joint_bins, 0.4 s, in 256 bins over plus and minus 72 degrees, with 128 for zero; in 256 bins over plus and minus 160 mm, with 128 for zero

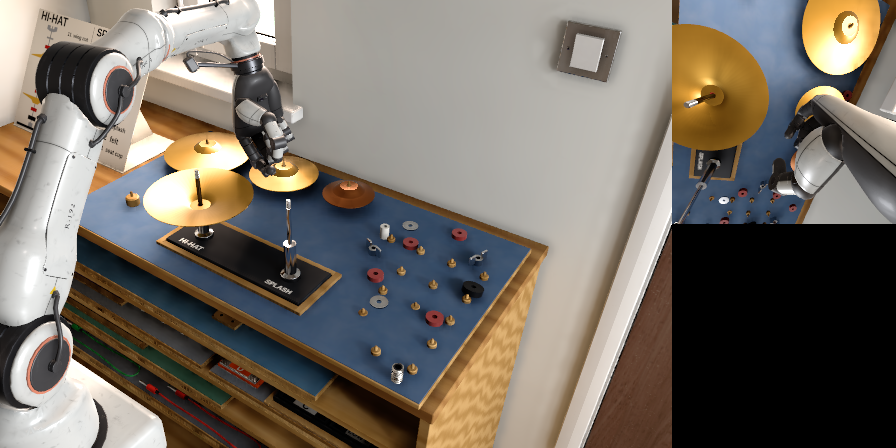R joints -14 35 64 -50 104 -83, 650 39 128, -23 -78 -58, 30 51 -80, 26, tips 24 32 157, 24 98 157, 9 62 105, -14 57 94, -30 56 85. Torso joints 365. Base. Camera -180 -644 752, 68 45 -58, 56 -83 2

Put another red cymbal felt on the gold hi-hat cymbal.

151 123 133 160 102 151 43 128 126 128 128 124 128 128 128 128 128 128 128 128 128 128 128 128 128 128
